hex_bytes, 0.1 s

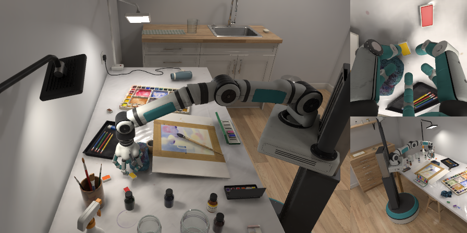R -181 808 821, 0 100 7, -87 -4 49, 51, tips 0 -34 146, 32 -10 147, 20 27 147, -20 27 147, -32 -10 147. Base. Camera 891, 2 55 84, 100 -3 0

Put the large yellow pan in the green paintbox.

800800800800800800ABF800800800800800800800800800800800800800800800800800800
